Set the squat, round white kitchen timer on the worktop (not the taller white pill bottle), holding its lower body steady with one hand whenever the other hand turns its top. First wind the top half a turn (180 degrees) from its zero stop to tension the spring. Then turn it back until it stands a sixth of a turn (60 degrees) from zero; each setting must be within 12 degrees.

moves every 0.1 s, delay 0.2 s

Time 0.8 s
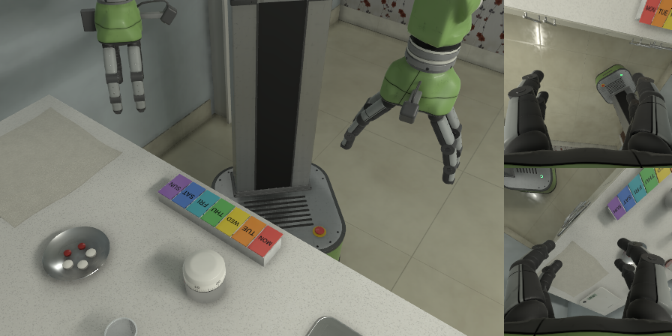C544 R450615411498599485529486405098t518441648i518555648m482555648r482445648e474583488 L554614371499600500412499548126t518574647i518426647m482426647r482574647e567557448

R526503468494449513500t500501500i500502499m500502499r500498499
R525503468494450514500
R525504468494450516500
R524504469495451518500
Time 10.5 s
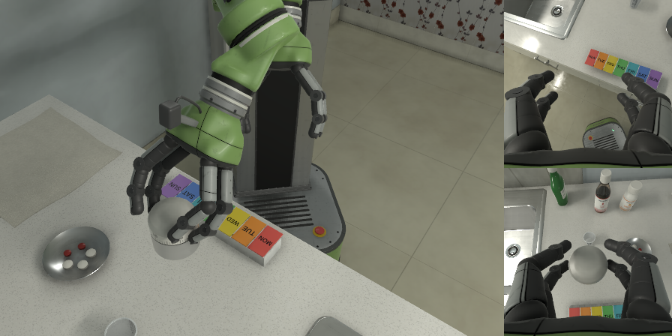C544 R474611338455572447423499564048t518468646i518532647m482536647r482464647e489570448 L511616388498581441405516525100t518558647i518442647m482442647r482558647e556587486

Rr500526493 L502498503
Rm500475493r500527493 L502498503
Rm500474493
Rr500528492
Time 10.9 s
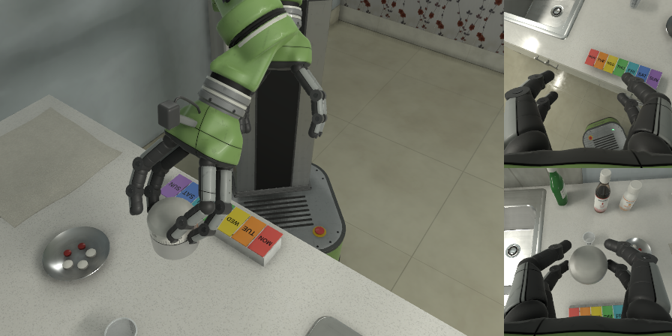C544 R474612338455572447423500564048t518468646i518532647m482536647r482464647e488571448 L511616388498581441405516525100t518558647i518442647m482442647r482558647e556587486

Rm500473493r500529492
Rm500472493
Rm500472492r500530491 L502501504498500501500
Rm500471492 L506504508495498501500
Rr500531491 L510510514490496501500
Rm500470491 L514516520483494502500
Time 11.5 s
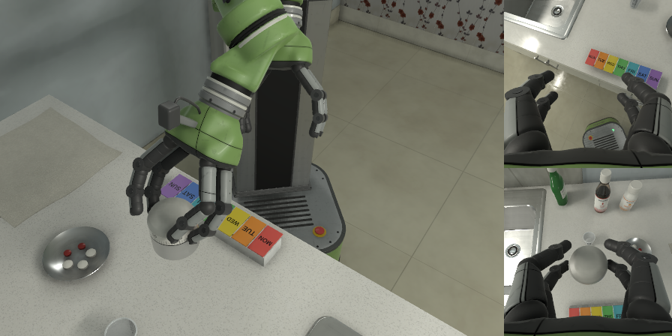C544 R474612338455572447423500564048t518468646i518532647m482536647r482464647e488571448 L511616388497580440404515525100t518558647i518442647m482442647r482558647e556587486

R503498506500501500500m500469491r500532490 L513521525478494504500
R507498514500504500500r500533490 L507521526476493505500
R513498526500508500500m500468491 L497517524475494506500
R518497539499513500500r500534489 L486513520474494506500
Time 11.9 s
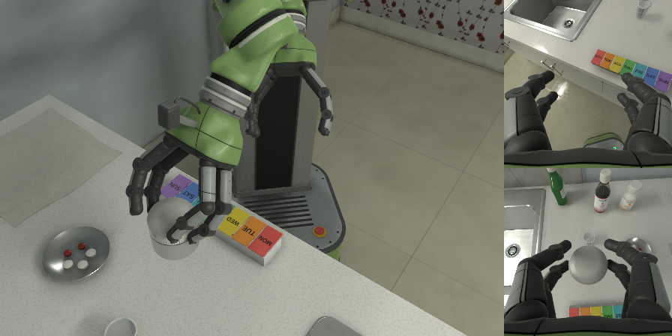C544 R474612339455572447424499565048t518468646i518532647m482536647r482464647e489571448 L516622394500566425403517515100t518558647i518442647m482442647r482558647e564596500

R522497550500517500500m500467490 L474508515474495506500
R524496556500519500500r500535489 L463503509475496506500
R523496556500519501500m500466489 L458499503476497507500
R520497553501518501500m500465489r500536488 L457496499478498507500
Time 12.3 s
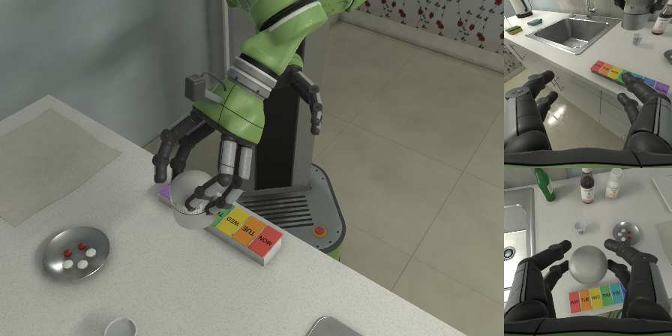C544 R480611353447572454435500576048t518468646i518532647m482536647r482464647e492573456 L512627402503537407401511501100t518558647i518442647m482442647r482558647e569603509

R516498544501515500500e507492514 L463495497481499505500
R512499532501511500500m500464489r500537488 L473495496487500504500
R508499521501507500500r500538487 L485497497492500502500
Rm500463488 L494497499
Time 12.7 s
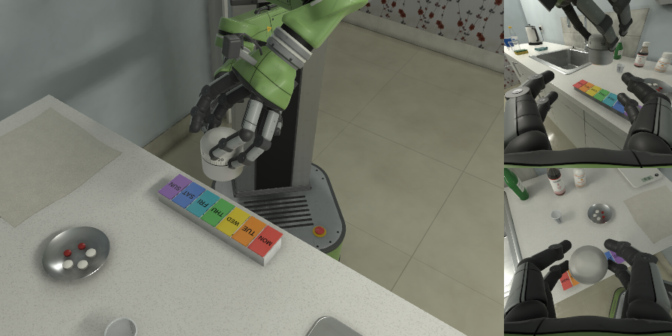C544 R488610374438571467454500589048t518468646i518532647m482535647r482464647e496572465 L495625401505507400400502495100t518558647i518442647m482442647r482558647e557605503

R502499504r500539487
Rm500462487r500539486
hold
Rm500461487r500540486
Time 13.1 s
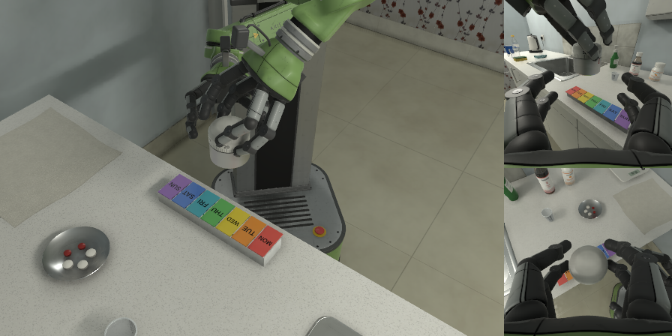C544 R490610379436572472459500591048t518468646i518532647m482535647r482465647e496571466 L491624400505500400400500495100t518558647i518442647m482442647r482558647e552604501

hold
Rm500460486 L501500500
hold
hold
hold
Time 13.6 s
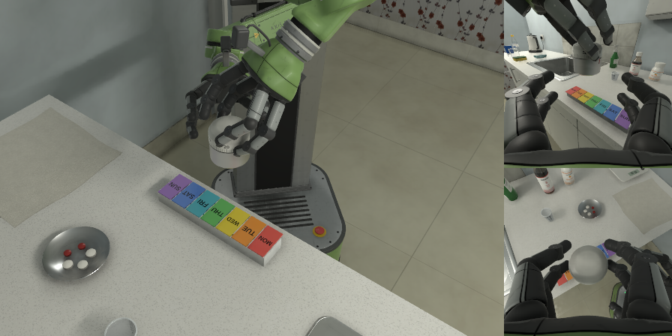C544 R490610379436572472460500591048t518468646i518532647m482535647r482465647e496571466 L491624400505500400400500495100t518558647i518442647m482442647r482558647e552604501

L502499494t500493500i500505500m500505500r500495500
L502500485i500511500m500511500r500490500
L503500475r500490500
L503500471t500499500i500505500m500505500r500495500
L503499471i500503500m500503500r500497500
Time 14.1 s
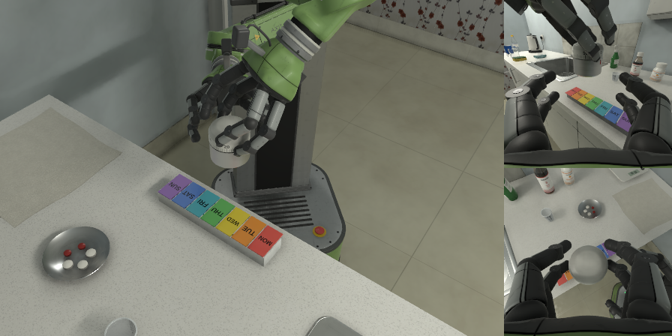C544 R490610379436572472459500591048t518468646i518532647m482535647r482465647e496571466 L491624397505500400400500495090t518552647i518447647m482447647r482554647e551604499

L503500474500500501500t500499500
L502499481t500497500i500501500m500501500
L502499489i500504500m500504500r500496500
L501499496t500490500i500514499m500514499r500485499
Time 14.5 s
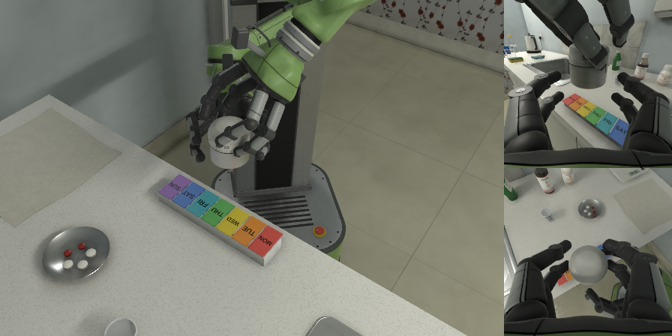C544 R490610379436572472459500591048t518468646i518532647m482535647r482465647e496571466 L492625385505500400400500495082t518551647i518453647m482453647r482548647e548602493

L501499500t500498500i500503500m500503500r500497500
Li500496500m500496500r500504500
hold
Li500495500m500495500r500505500
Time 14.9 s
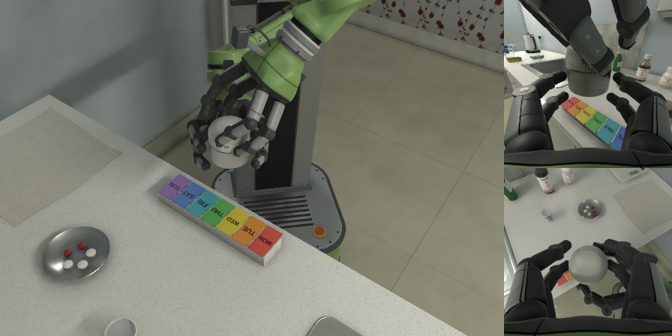C544 R490610379436572472459500591048t518468646i518532647m482535647r482465647e496571466 L492625382505500400400499495067t518544647i518461646m482461646r482539646e546601491

Lt500497500i500504500m500504500r500496500
L501500501t500491500i500510500m500510500r500490500
L501500500t500488500i500512500m500512500r500488500
L501499501t500488500i500512500m500512500r500488500
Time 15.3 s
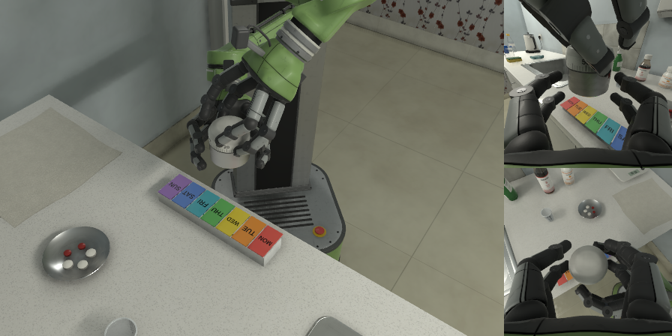C544 R490610379436572472459500591048t518468646i518532647m482535647r482465647e496571466 L492625382505500400400499495076t518546647i518455647m482455647r482545647e547601491

Lt500501500i500512500m500512500r500488500
Lt500499500i500501500m500508500r500492500
Lt500486497i500517496m500514496r500486496
Lt500472493i500532489m500527489r500473489
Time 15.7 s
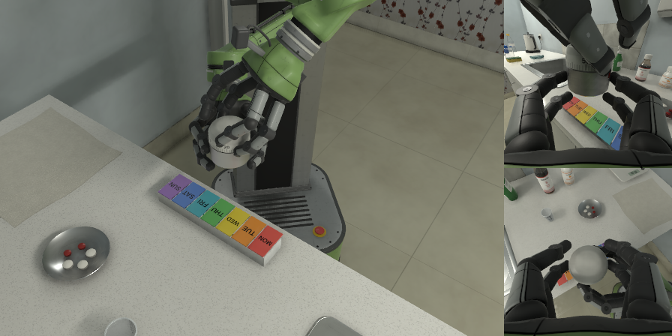C544 R490610379436572472459500591048t518468646i518532647m482535647r482465647e496571466 L492625382505500400400499495058t518538647i518464647m482469647r482531647e547601491

Lt500465488i500544481m500535482r500465482
Lt500467489m500525488r500475488
Lt500463487i500548479m500516493r500484493
Rt500496500i500504500m500463487r500537487 Lm500515494r500485494
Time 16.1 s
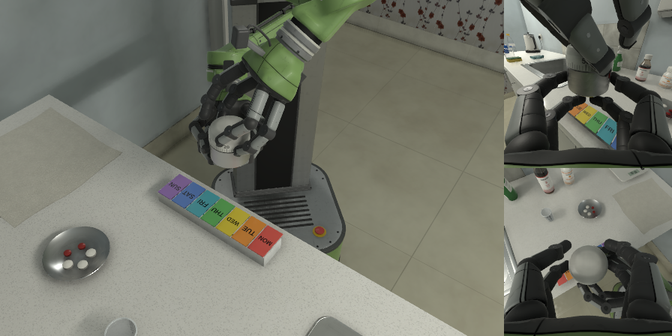C544 R490610379436572472460500591048t518468646i518532647m482535647r482465647e496571466 L492625382505500400400499495055t518536646i518465646m482494638r482506638e547601490

R500499501t500490501i500510500m500468490r500532490 Lt500464488m500515493r500485493
Rt500485501i500515500m500475493r500525493
Rt500487500i500513500m500479494r500521494
R500499501m500481495r500519495
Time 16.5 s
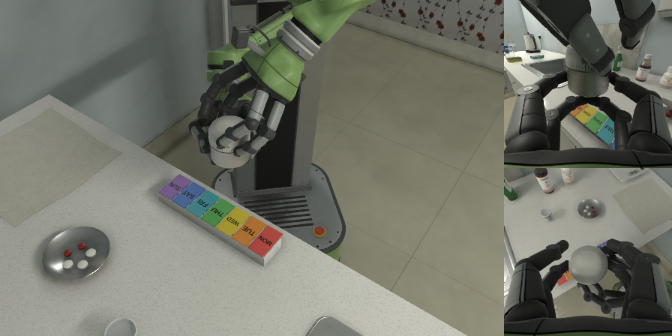C544 R490610379436572472460499592061t518462647i518538647m482536647r482464647e496571466 L492625382505500400400499495055t518536646i518465646m482495639r482505639e546601490

R499499500m500483497r500517496
Rm500485497r500514497
R500498501501500497500m500488498r500512497
R501498502503500493500m500490499r500509498
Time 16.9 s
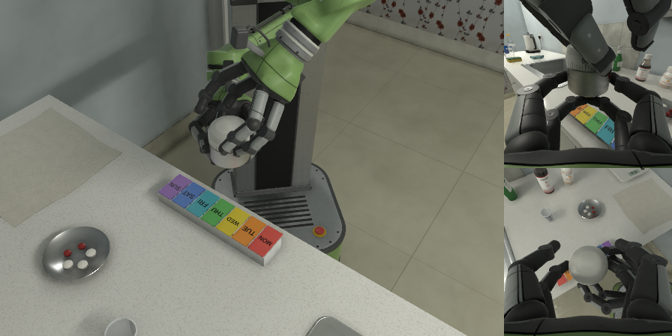C544 R490610379436572472460499591081t518451646i518548647m482536646r482464646e496571466 L492625381505500400400500495055t518536646i518465646m482495639r482505639e546601490

R501497502505500487500m500492499r500507499
R500497501507499483500m500495500r500505499
R500496501509499480500m500497500r500503500
R501496501509499478500m500499500r500501500
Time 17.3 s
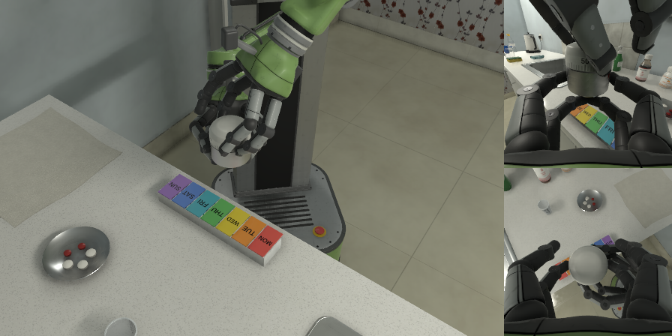C544 R490610379446580476460500592081t518451646i518548647m482537646r482463646e495570465 L493625382505500400400499495054t518535646i518465646m482495639r482505639e547601490

R502496502510499478500m500501500r500498500
R502497502510498478500m500503500r500496500
R503498502510497479500m500505500r500494500
R503501502509496481500m500509500r500491500
